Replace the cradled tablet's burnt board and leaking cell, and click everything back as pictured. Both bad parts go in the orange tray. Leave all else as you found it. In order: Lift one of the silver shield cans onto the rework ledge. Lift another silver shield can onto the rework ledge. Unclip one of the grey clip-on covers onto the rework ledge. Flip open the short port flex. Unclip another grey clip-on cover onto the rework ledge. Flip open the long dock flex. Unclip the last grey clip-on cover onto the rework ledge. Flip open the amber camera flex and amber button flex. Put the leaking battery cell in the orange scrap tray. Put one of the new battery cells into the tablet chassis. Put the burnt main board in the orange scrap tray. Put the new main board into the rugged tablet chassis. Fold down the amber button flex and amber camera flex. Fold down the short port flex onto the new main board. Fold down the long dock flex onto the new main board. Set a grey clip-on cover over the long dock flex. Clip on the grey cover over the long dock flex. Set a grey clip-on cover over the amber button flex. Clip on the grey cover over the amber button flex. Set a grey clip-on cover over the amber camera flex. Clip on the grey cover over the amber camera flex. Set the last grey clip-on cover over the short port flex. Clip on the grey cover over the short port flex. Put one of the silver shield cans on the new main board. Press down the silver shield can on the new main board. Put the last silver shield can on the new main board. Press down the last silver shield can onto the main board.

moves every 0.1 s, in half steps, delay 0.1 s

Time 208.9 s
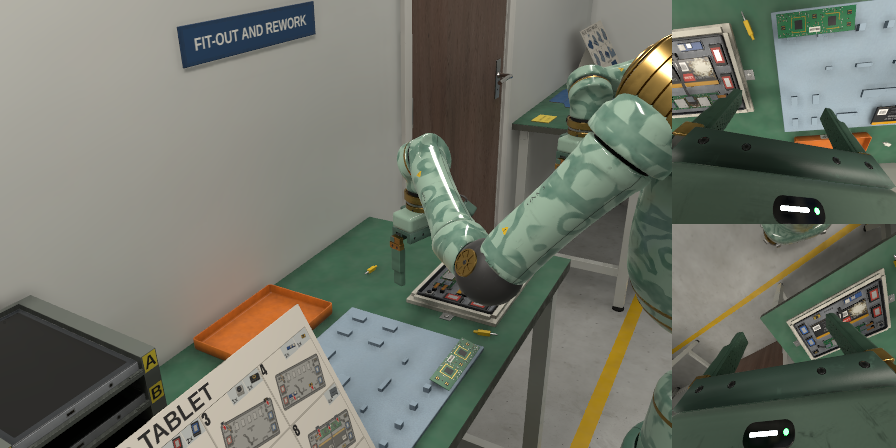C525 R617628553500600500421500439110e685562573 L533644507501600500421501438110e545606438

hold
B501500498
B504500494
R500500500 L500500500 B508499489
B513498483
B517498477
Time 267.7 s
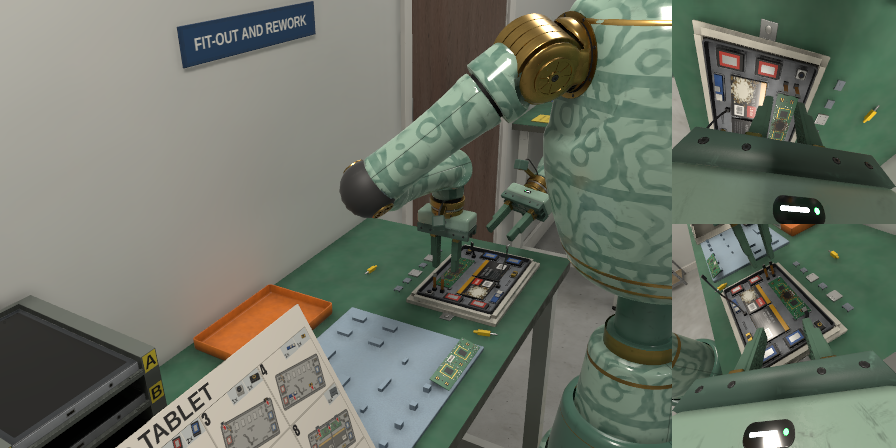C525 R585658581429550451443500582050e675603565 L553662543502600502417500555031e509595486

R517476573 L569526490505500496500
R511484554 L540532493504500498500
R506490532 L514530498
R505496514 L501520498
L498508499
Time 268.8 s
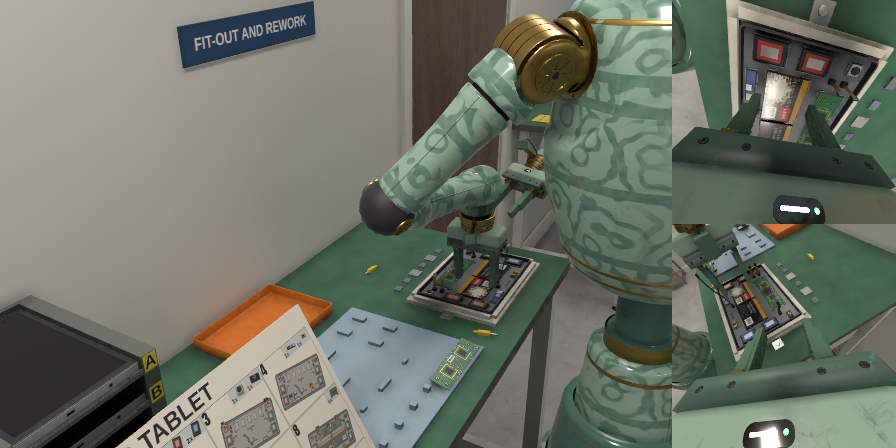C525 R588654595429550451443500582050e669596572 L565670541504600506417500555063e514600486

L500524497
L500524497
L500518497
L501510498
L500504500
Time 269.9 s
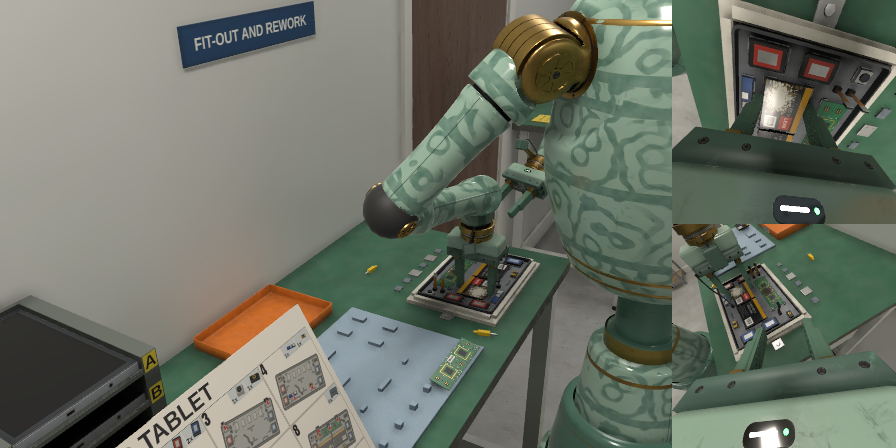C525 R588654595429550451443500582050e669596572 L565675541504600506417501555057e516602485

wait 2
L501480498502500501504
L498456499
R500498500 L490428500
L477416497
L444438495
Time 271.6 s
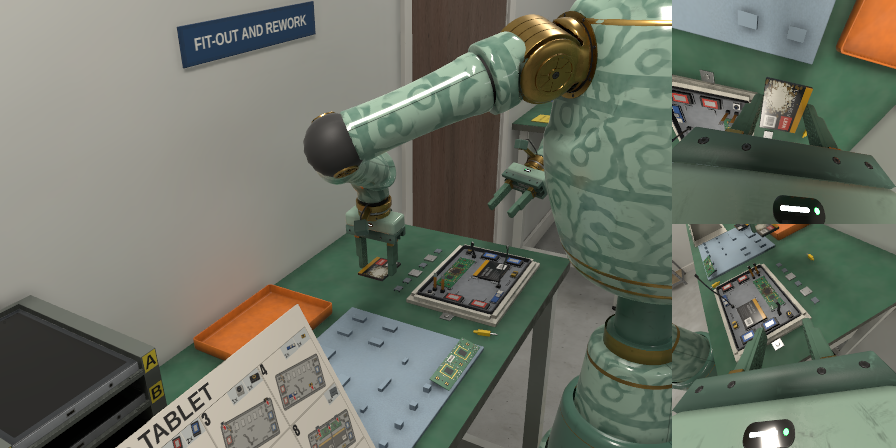C525 R588653595429550451443500582050e669596572 L510658537504600506416500554057e495569472

L393498491
L394498490
L393498489
L393498491
L394500490
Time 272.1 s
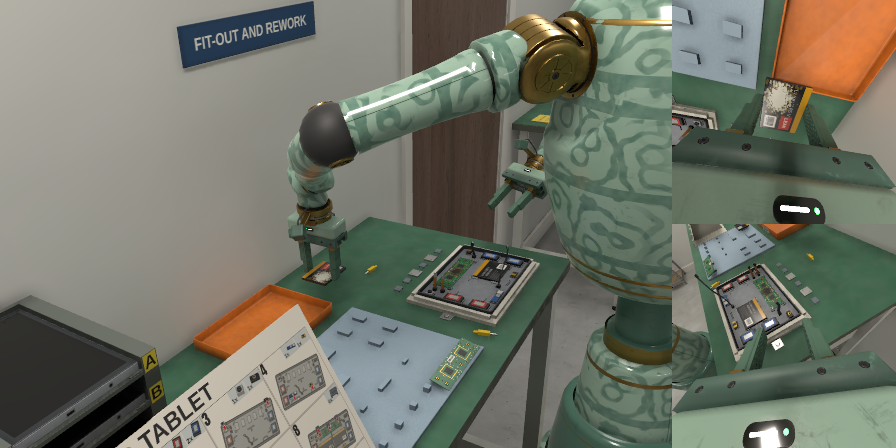C525 R588653595429550451443500582050e669596572 L478658535504600506416500554057e494566472

L399510491
L410522492500498503500
L446534494499498502500
L480536497
L497526500
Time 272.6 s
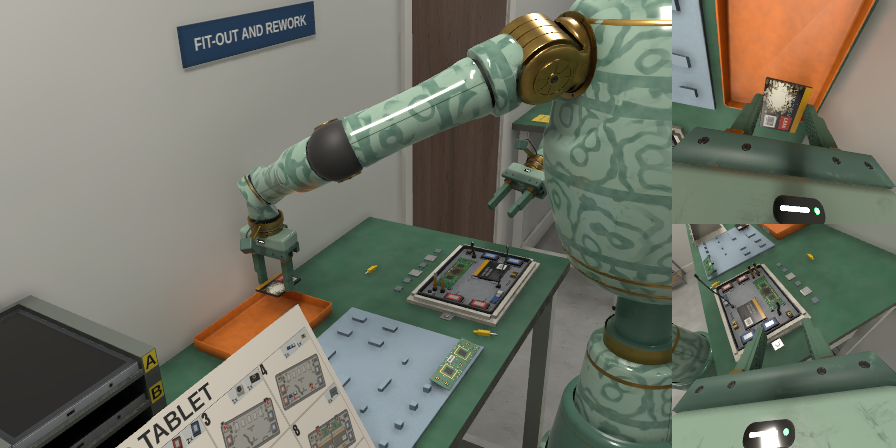C525 R588654595429550451443500582050e669596572 L460664533504600506416500554057e496575479

hold
L501502498
L501502498
hold
hold
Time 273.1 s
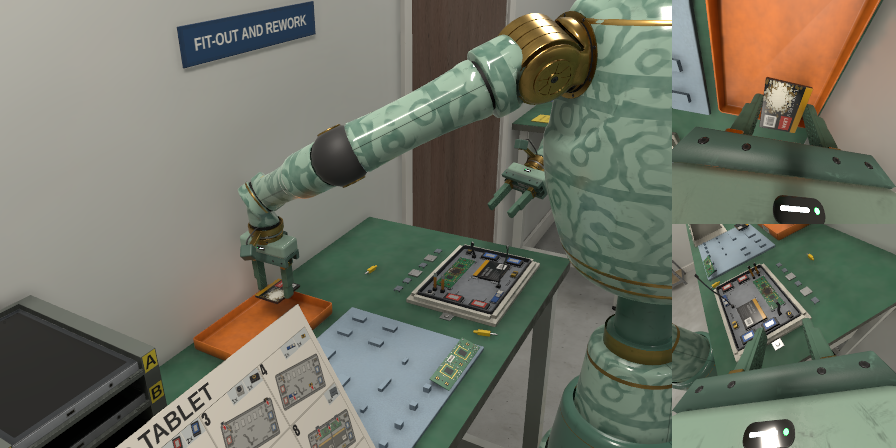C525 R588653595429550451443500582050e669596572 L460666533504600506416500554057e497576480

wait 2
L501520498500502500500
L500540497
L498548499500502500500
L498540499
L500526500
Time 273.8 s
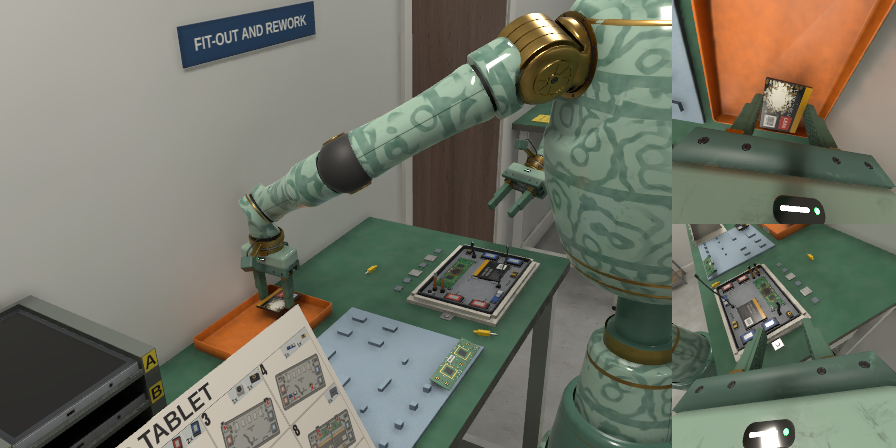C525 R588654595429550451443500582050e669596572 L460674533504600506417501555057e500583485

L501514498
L500506500
L500502500500500500510
L500502500500500500508
hold
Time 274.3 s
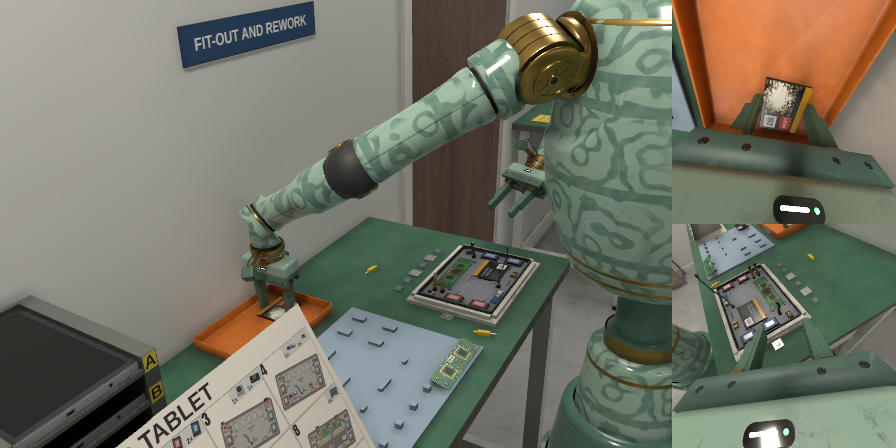C525 R588653595429550451443500582050e669596572 L460677533504600506417500555067e501584487

L500498500
hold
hold
hold
L500478500
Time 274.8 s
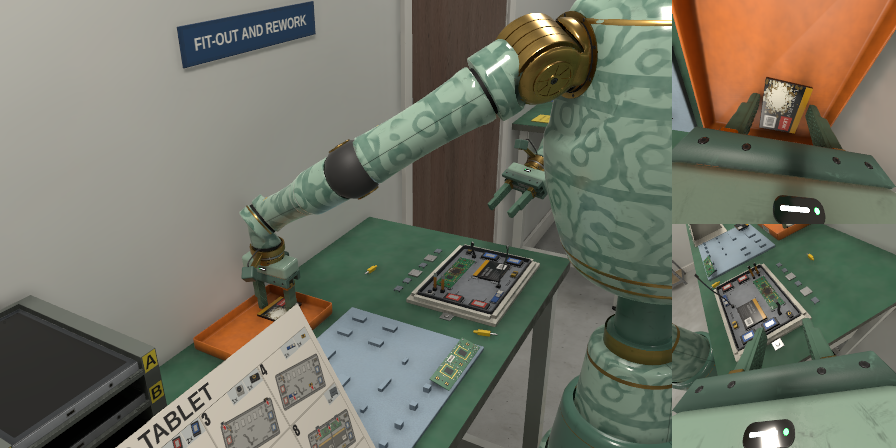C525 R588653595429550451443500582050e669596572 L460677533504600506417500555065e501584487

L501456498
L502430491
L504420478500500500507
L507442445
L512476416497500500500
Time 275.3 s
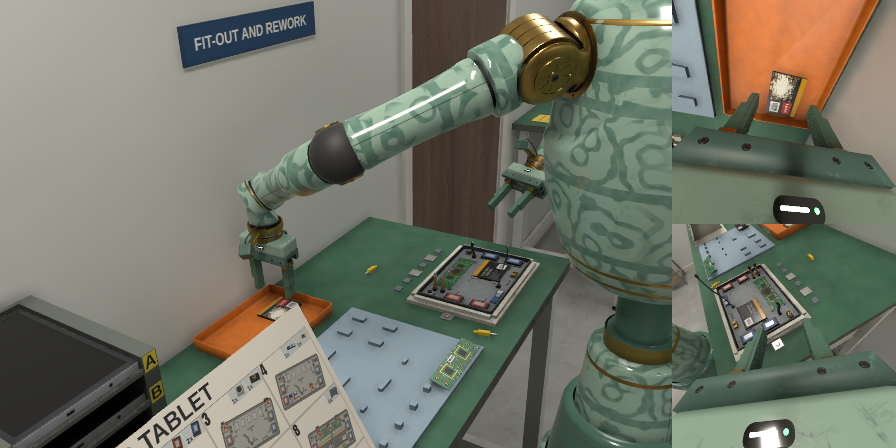C525 R588653595429550451443500582050e669596572 L460662528503600506416499555072e495570474

L514494400
L513498397
L513500394497500500500
L513500394
L513500394497500500500
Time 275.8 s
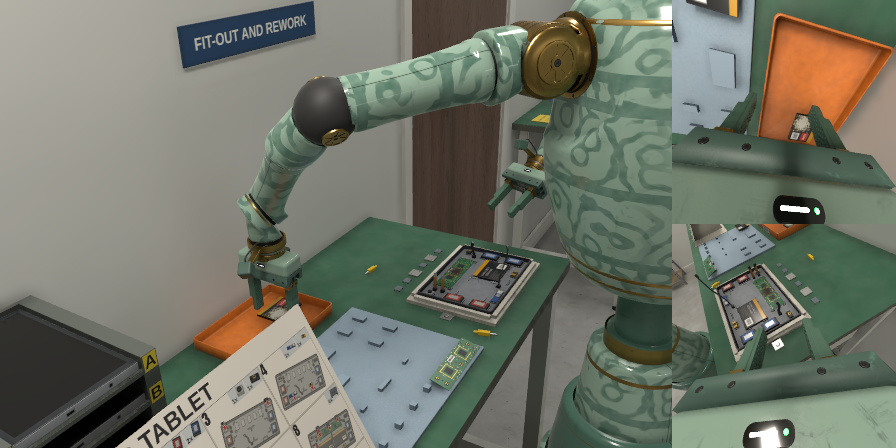C525 R588653595429550451443500582050e669596572 L463662500501600503416499555072e492550464

L513500397
L513498397497500500500
L512500396
L512504399497500500500
L511512407496502502500
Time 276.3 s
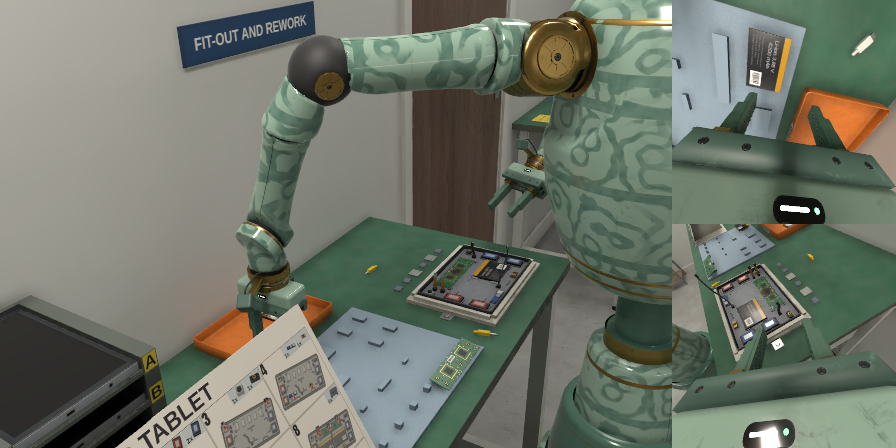C525 R588653595429550451443500582050e669596572 L466662473500600502416499554072e492540463

L506522439
L503530472498500499500
L502522494
L501510498
hold
